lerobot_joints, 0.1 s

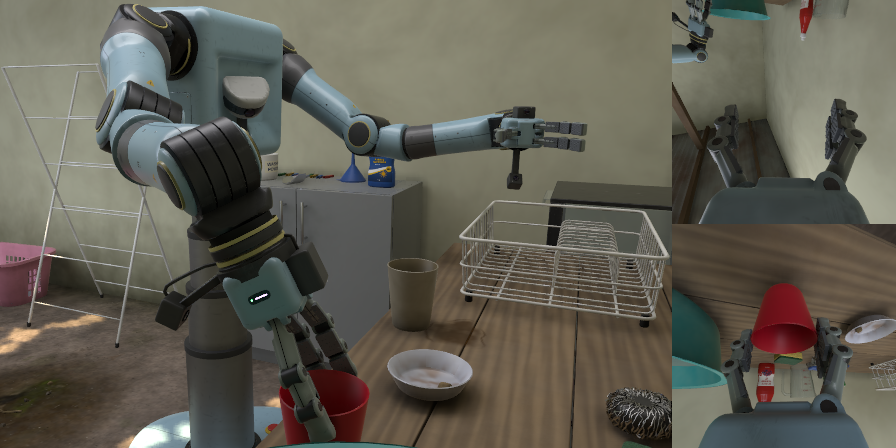R joints 53 43 32 47 -76 -56, 589 -636 89, 40 14 -90, -31 95 1, 76. L joints 55 -11 46 78 -62 -79, 713 -87 297, 35 -94 -1, 94 35 -1, 104. Torso joints 433. Camera 774 -1041 348, -40 89 -21, 91 41 0
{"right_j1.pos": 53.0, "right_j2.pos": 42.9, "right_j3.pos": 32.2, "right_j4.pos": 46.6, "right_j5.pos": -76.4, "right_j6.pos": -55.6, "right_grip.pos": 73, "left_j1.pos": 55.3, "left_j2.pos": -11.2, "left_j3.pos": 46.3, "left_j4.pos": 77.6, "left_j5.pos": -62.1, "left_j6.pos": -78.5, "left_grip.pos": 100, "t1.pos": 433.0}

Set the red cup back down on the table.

{"right_j1.pos": 53.7, "right_j2.pos": 41.9, "right_j3.pos": 28.7, "right_j4.pos": 45.7, "right_j5.pos": -73.8, "right_j6.pos": -57.2, "right_grip.pos": 71, "left_j1.pos": 55.3, "left_j2.pos": -11.2, "left_j3.pos": 46.3, "left_j4.pos": 77.6, "left_j5.pos": -62.1, "left_j6.pos": -78.6, "left_grip.pos": 100, "t1.pos": 433.0}
